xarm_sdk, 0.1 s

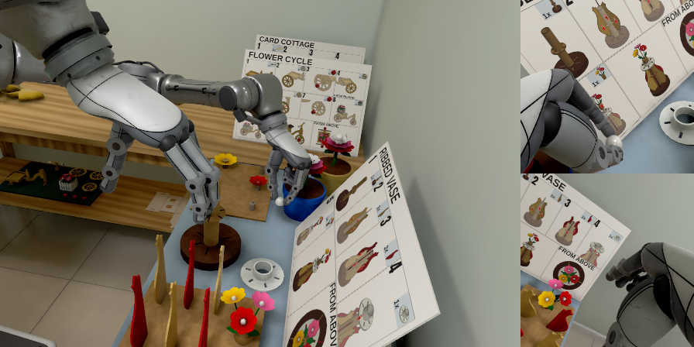R 627 17 329, 0 0 -100, 100 0 0, 104, tips 9 -10 133, 25 112 135, 7 113 135, -11 113 131. L 733 369 111, -6 -25 -97, -97 26 0, 5, tips 16 -36 135, 17 -65 136, 7 -48 70, -11 -46 62. Camera 809 -321 594, -15 84 -53, 97 24 9
right.set_servo_cartesian([626.6, 17.3, 329.4, -179.9, 0.1, 90.0])
right.set_gripper_position(850)
right.move_thumb(8.8, -9.9, 133.1)
right.move_index(24.9, 112.2, 134.9)
right.move_middle(6.5, 112.7, 135.4)
right.move_ring(-11.4, 113.1, 131.4)
left.set_servo_cartesian([733.0, 369.2, 111.0, -179.8, -15.0, -105.1])
left.set_gripper_position(42)
left.move_thumb(16.1, -35.6, 134.5)
left.move_index(16.6, -65.5, 136.3)
left.move_middle(7.4, -48.3, 70.3)
left.move_ring(-10.8, -45.7, 61.5)

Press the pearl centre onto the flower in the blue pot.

right.set_servo_cartesian([626.7, 17.4, 329.4, -179.9, 0.1, 90.0])
left.set_servo_cartesian([744.1, 398.8, 155.4, -180.0, -15.0, -105.2])
left.set_gripper_position(0)
left.move_thumb(16.9, -44.4, 132.7)
left.move_index(17.6, -56.6, 133.9)
left.move_middle(7.3, -48.4, 70.0)
left.move_ring(-10.8, -45.0, 62.1)
